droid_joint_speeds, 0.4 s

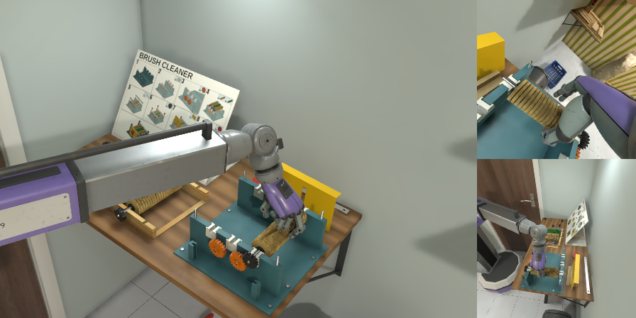R joints 21 87 271 -25 -77 71, 770 -339 132, -1 18 -98, 3 -98 -18, 66, tips 15 7 122, 24 88 123, 6 88 123, -8 31 78, -18 32 69. Torso joints 688. Base. Camera -12 -762 955, 66 47 -59, 61 -79 5

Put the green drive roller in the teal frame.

[-0.16, 0.11, -0.128, 0.25, 0.25, -1.04, 0.29, 0.000, 0.000, 0.000, 0.000, 0.000, 0.000, 0.000, 0.000, 0.000, 0.000, 0.000, 0.000, 0.000, 0.000, 0.000, 0.000, 0.000, 0.000, 0.000]
